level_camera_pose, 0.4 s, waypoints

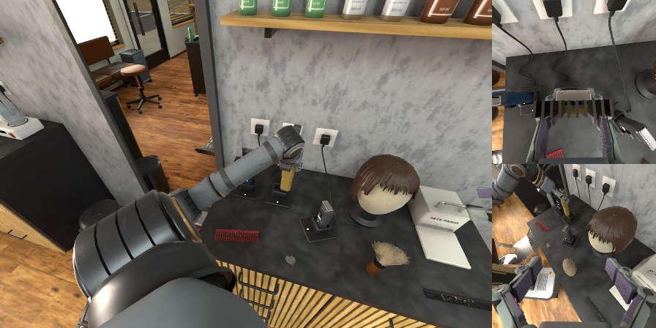R 479 358 267, -55 66 51, 78 19 60, 106. L 156 511 544, 21 84 50, 93 -1 -38, 43. Camera 710, 0 68 74, 100 0 0
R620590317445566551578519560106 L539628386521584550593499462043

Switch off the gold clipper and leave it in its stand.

R620589317446566552579518559106 L536633394516582554596500472034
